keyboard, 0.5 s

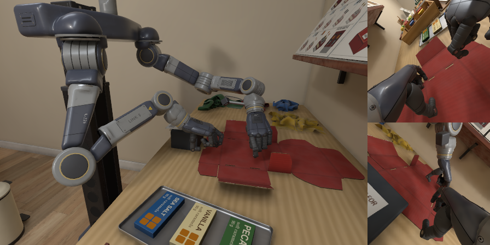R 85 338 645, 24 97 -1, 97 -24 -4, 31, tips 16 15 107, 16 79 108, 6 44 74, -10 40 66, -21 39 60. L 241 342 631, 10 99 -3, 15 1 99, 33, tips 15 -14 110, 15 -80 113, 6 -44 75, -10 -41 66, -21 -39 60. Base. Camera 378, 0 34 94, 100 1 0

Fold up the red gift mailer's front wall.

R> a10 f27 w2 L> d6 r9 s34 k1 e3 l9 x16 thumb 1 -8 -2 index 2 6 -1 middle 0 0 -3 ring 0 0 -2 little -1 0 -1
